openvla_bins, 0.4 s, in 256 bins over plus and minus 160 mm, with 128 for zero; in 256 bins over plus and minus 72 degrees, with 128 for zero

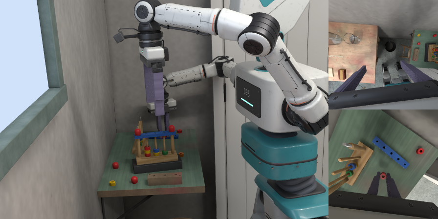R -3 120 2070, 6 96 28, 92 -16 35, 22. L -27 -15 1233, 6 96 28, -21 -27 94, 128. Base. Camera 750, -6 -96 -28

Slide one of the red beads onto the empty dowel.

87 73 118 128 128 128 0 128 128 128 128 128 128 255 128 128 128
